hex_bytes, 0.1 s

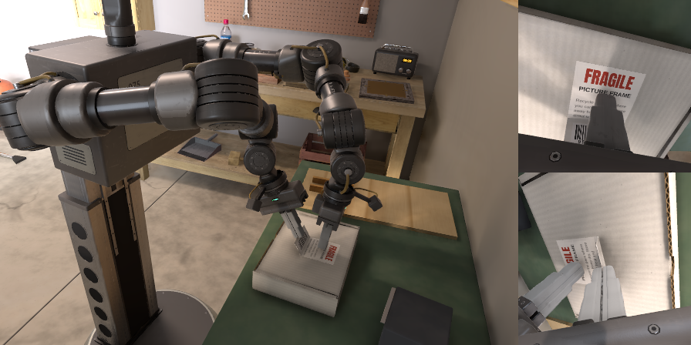R 115 573 706, 47 86 -20, -79 51 34, 0. L 175 588 685, -14 99 -9, -37 -14 -92, 0. Base. Camera 1525, 2 50 86, 100 -4 0

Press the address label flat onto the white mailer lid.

800803805800800800FFF8017FF82D800800800FFF800800800
